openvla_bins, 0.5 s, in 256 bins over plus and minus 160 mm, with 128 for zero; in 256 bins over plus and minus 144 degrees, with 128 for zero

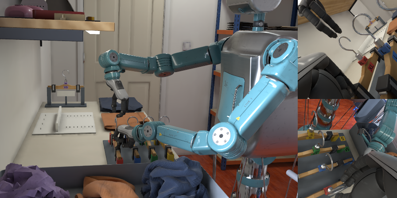R -133 54 1364, -24 88 41, 63 46 -63, 24, tips 15 27 124, 23 66 125, 7 67 125. L -119 190 1300, -42 76 50, 64 64 -43, 0, tips 21 -45 80, 17 -50 125, 6 -43 75. Base. Camera 548, 4 -98 -21

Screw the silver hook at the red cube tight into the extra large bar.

125 155 135 129 103 123 41 128 132 127 128 126 128 128 126 128 128 128 128 128 128 128 0 128 128 128 128 128 128 128 128 128 128 128 128
